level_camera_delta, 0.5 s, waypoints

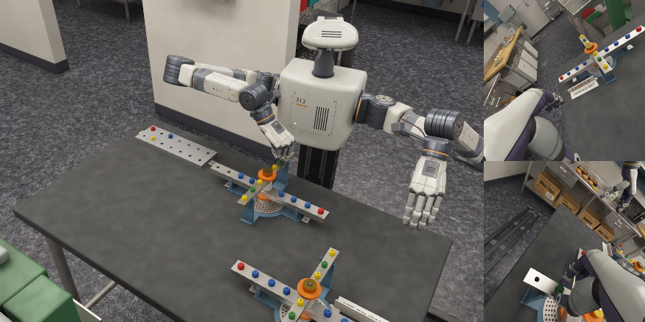R 141 845 1107, 1 100 -1, 80 -2 -61, 3, tips 15 33 124, 16 58 125, 6 44 64, -10 42 57, -21 41 52. L 441 759 797, 0 100 0, 41 0 91, 96, tips 15 12 123, 21 -106 124, 4 -106 125, -13 -107 122, -28 -104 102. Base. Camera 971, 1 61 79, 100 -2 0

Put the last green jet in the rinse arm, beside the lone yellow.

R498489501500500500508t500493500i500508500m500500501r501499501l500499501 L500500500 B500500500
